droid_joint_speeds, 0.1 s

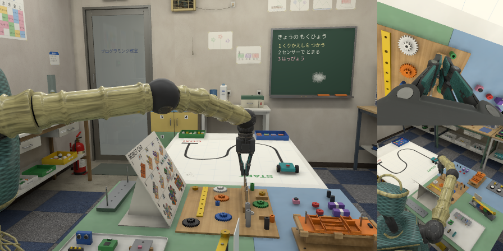R joints 99 26 48 43 -56 -72 -34, 1008 -392 847, 0 0 -100, 68 -73 0, 7. Torso joints 613. Base. Camera -64 -1298 1309, 63 76 -18, 77 -64 -1

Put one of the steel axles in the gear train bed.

[0.44, 0.18, -0.12, 0.62, -0.03, -0.02, 0.30, 1.00, -0.006, 0.000, 0.000, 0.00]
